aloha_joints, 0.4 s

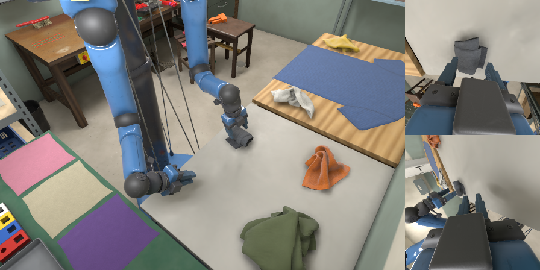R joints 35 -5 105 57 -112 -4, 391 -224 261, 22 80 -55, -14 -54 -83, 17. L joints -31 -1 113 -16 -114 4, 391 95 240, 9 23 -97, -33 -91 -25, 66. Torso joints 720. Base. Camera 780 -615 1047, -44 53 -72, 79 61 -3
[-0.534, -0.016, 1.974, -0.271, -1.990, 0.076, 0.70, 0.619, -0.092, 1.828, 1.001, -1.960, -0.064, 0.18, 0.720, 0.000, 0.000, 0.000]

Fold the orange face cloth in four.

[-0.364, -0.025, 2.015, -0.045, -1.984, 0.052, 0.70, 0.619, -0.092, 1.829, 1.001, -1.960, -0.064, 0.18, 0.720, 0.000, 0.000, 0.000]
